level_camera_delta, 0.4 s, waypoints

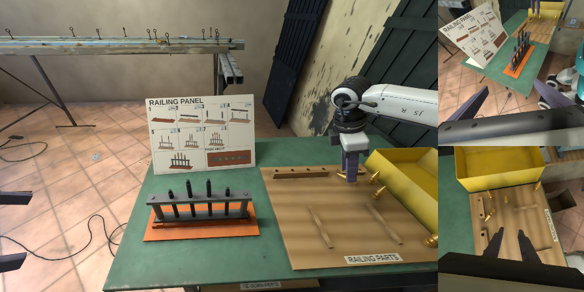R 397 386 354, 38 92 -9, -28 2 -96, 40. L -353 295 144, 56 71 43, 61 0 -79, 128. Base. Camera 526, 0 63 78, 100 0 0

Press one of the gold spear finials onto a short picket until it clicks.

R584562545510546520500 L500500500 B500500500
